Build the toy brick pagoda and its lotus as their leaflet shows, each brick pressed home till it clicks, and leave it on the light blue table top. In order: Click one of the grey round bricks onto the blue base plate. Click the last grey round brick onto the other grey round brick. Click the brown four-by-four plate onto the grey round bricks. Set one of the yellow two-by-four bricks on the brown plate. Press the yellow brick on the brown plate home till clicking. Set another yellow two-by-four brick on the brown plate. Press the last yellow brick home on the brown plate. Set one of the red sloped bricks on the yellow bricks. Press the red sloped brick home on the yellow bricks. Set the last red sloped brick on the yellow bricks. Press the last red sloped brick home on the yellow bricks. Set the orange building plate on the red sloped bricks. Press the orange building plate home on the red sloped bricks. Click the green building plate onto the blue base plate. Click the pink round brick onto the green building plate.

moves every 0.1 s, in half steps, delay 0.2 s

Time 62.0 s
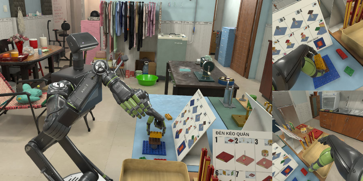C519 R504594475561577520531500405096t515488623i521606624m504606625r487607622l472604602e421613462 L527658530498595469400500507039t515491625i515418625m506455562r490457556l478458551e507643618

hold
hold
L498508501e503498501
L497518499
L498518501502502499500
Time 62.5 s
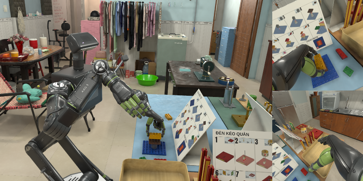C519 R504594475561577520531500405096t515488623i521606624m504606625r487607622l472604602e421613462 L527659529498595469400500507039t515491625i515418625m506455562r490457556l478458551e507643618

L498516501
hold
hold
hold
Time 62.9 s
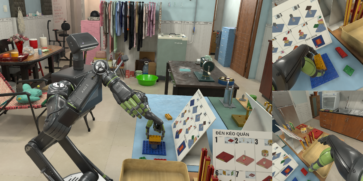C519 R504594475561577520531500405096t515488623i521606624m504606625r487607622l472604602e421613462 L527663529498595470400500508039t515491625i515418625m506455562r490457556l478458551e506644618

L498502501498500501500
L498506501497498502500
L499508503
L499508503
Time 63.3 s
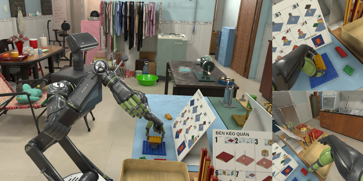C519 R504594475561577520531500405096t515488623i521606624m504606625r487607622l472604602e421613462 L527664529497595469400499507039t515491624i515418625m506455562r490457556l478458551e506645618

L499510503
L500512504
hold
hold
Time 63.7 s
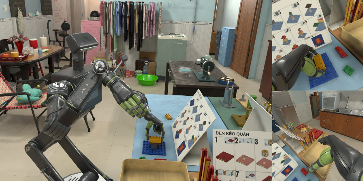C519 R504594475561577520531500405096t515488623i521606624m504606625r487607622l472604602e421613462 L527664529497595468400499507039t516491624i516418625m506455562r490457556l478458551e506645619

L499506503
L500502504
L497500504
L495502503
L496502500
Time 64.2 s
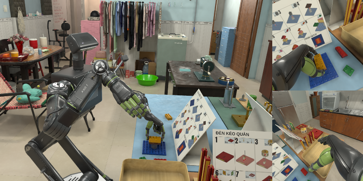C519 R504595475561577520531500405096t515488623i521606624m504606625r487607622l472604602e421613462 L527664529497595468400499507039t516491624i516419625m506455562r490457556l478458551e506645619

L496502497
L502500499
L503500501
L503500505
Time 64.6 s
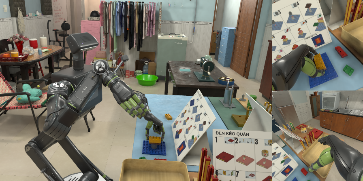C519 R504594475561577520531500405096t515488623i521606624m504606625r487607622l472604602e421613462 L527664529497595469400499507039t516491624i515418625m506455562r490457556l478458551e506645618

L499500507
L497500506
L495502503
L497504502
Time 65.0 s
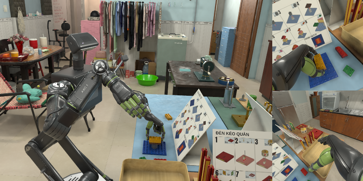C519 R504594475561577520531500405096t515488623i521606624m504606625r487607622l472604602e421613462 L527664529497595469400499507039t516491624i515418625m506455562r490457556l478458551e506645619

L498506501500502500500
hold
hold
hold
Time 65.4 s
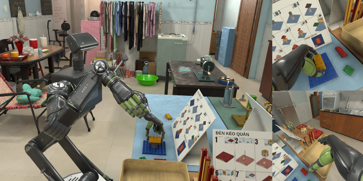C519 R504594475561577520531500405096t515488623i521606624m504606625r487607622l472604602e421613462 L527664529497595468400499507039t516491624i515418625m506455562r490457556l478458551e506645619

L502504503
L502502503500502500500
L500500504
L496502505
L497502502
L496502500
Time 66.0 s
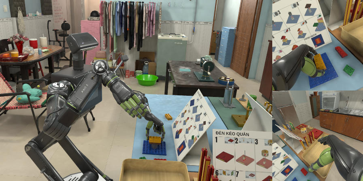C519 R504595475561577520531500405096t515488623i521606624m504606625r487607622l472604602e421613462 L527664529497595468400499508039t516491624i515418625m506455562r490457556l478458551e506646619

L499502498
L502502499
L501502502
L501502506
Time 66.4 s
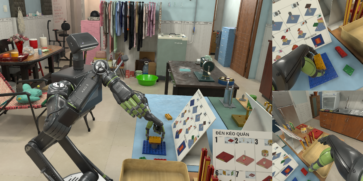C519 R504594475561577520531500405096t515488623i521606624m504606625r487607622l472604602e421613462 L527664529497595468400499508039t516491624i515418625m506455562r490457556l478458551e506645619

L499502507
L497502506
L496504505
L499508503
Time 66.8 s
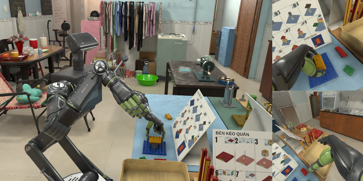C519 R504595475561577520531500405096t515488623i521606624m504606625r487607622l472604602e421613462 L527664529497595468400499508039t516491624i515418625m506455562r490457556l478458551e506646619

hold
hold
hold
L498500501
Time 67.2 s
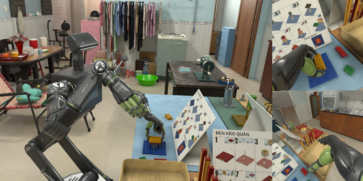C519 R504594475561577520531500405096t515488623i521606624m504606625r487607622l472604602e421613462 L527664529497595468400500508039t516491624i515418625m506455562r490457556l478458551e506646620

L498494501
L498494501502502499500
L499494503500504500500
L500498504
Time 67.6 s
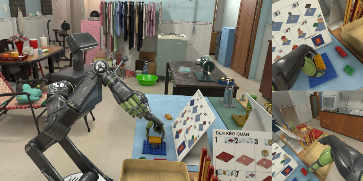C519 R504595475561577520531500405096t515488623i521606624m504606625r487607622l472604602e421613462 L527664529497595469400499509039t516491624i515418625m506455562r490457556l478458551e506645619

L500502504
L499506503
L500506504
L500506504
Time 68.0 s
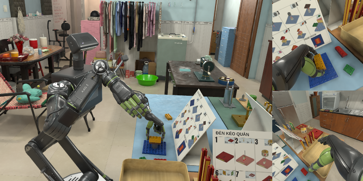C519 R504594475561577520531500405096t515488623i521606624m504606625r487607622l472604602e421613462 L527664529496595468401499510039t516491624i515418625m506455562r490457556l478458551e506646620

hold
L499506503
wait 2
L499500503
L499494503
L499494503
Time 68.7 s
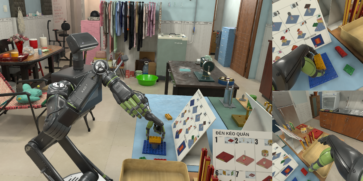C519 R504594475561577520531500405096t515488623i521606624m504606625r487607622l472604602e421613462 L527664529496595468401499510039t516491624i516418625m506455562r490457556l478458551e506646620

L500494504500502500500e505492504
L500498504
L500502504
L499506503
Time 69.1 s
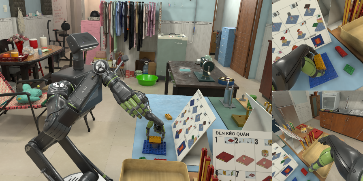C519 R504594475561577520531500405096t515488623i521606624m504606625r487607622l472604602e421613462 L527664530496595469401499511039t516491624i515418625m506455562r490457556l478458551e507645620

L499506503
hold
L499506503
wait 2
L499500503
L499494503
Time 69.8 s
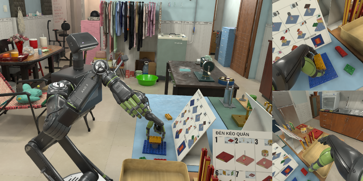C519 R504594475561577520531500405096t515488623i521606624m504606625r487607622l472604602e421613462 L527664530496595468401499511039t516491624i515418625m506455562r490457556l478458551e506645621

L499494503500502500500
L500494504
L500498504
L499502503
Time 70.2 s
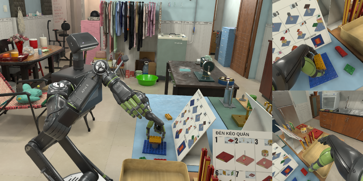C519 R504595475561577520531500405096t515488623i521606624m504606625r487607622l472604602e421613462 L528664530495595469401499512039t516491624i515418625m506455562r490457556l478458551e507645621

L499506503
L500506504
hold
hold
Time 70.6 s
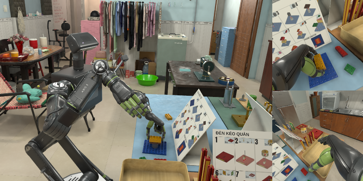C519 R504594475561577520531500405096t515488623i521606624m504606625r487607622l472604602e421613462 L528664530496595468401499512039t516491624i515418625m506455562r490457556l478458551e506645621

L499502503t500488499i501511499
L499500503t499500500i500500501
Lt500502500i500498500
L499496503t500504500i500496500
L498478501502500499500t500509500i500489500m500501503r500501502l500501501
L500460500503500498500t500510500i500489500m500501507r501504503l501503503
L512460498514500497500t500505500i500493500m500502508r500501505l501502505
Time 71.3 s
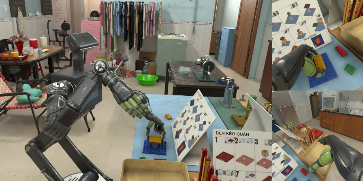C519 R504595475561577520531500405096t515488623i521606624m504606625r487607622l472604602e421613462 L528664530495595469401499512044t516494624i516415625m506455562r490457556l478458551e507644621

L528470493526500497500m500501507r500501504
L538482490530500497500t500498500m500500505r500499505l500500503
L543492490529500498500r500501505l500499503
L539500492526500497500l500500503
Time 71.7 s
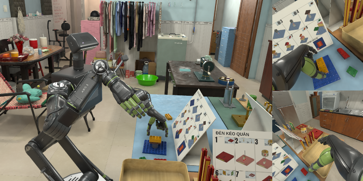C519 R504594475561577520531500405096t515488623i521606624m504606625r487607622l472604602e421613462 L532657529497598482401500512055t516501624i516406625m506457571r490459561l479461555e508635612

L529502495520500495500m500500501r500500502
L515502498511500496500r500500501
L505500502503500498500l501500501
hold
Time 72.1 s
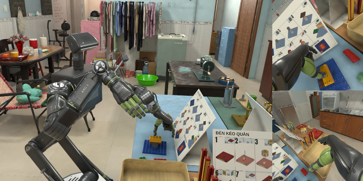C519 R504595475561577520531500405096t515488623i521606624m504606625r487607622l472604602e421613462 L540658528499600499401499512054t515500624i516406625m506457574r490460565l478461558e508629606

hold
L501504502
L501510502
L499512503
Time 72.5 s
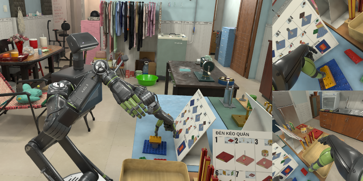C519 R504594475561577520531500405096t515488623i521606624m504606625r487607622l472604602e421613462 L540658528500600500401500512054t515500624i516406625m506457574r490460566l479461559e508629606

L500508504
L499506507e503498501
L499508507t499499500
hold
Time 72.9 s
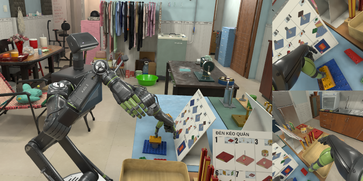C519 R504594475561577520531500405096t515488623i521606624m504606625r487607622l472604602e421613462 L541660528500600500401500512055t515501624i516406625m506457574r490460566l479461559e508630606

hold
hold
L498510505
L500514509t499498501
L500518509t499497501
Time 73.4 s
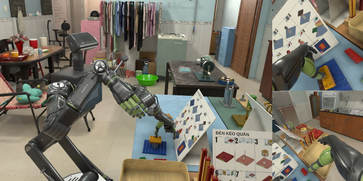C519 R504594475561577520531500405096t515488623i521606624m504606625r487607622l472604602e421613462 L541660528499600500401500512055t515502624i516406625m506457574r490460566l479461559e508630607

L500522509
L500528509
L500530509t497495500
L499530507
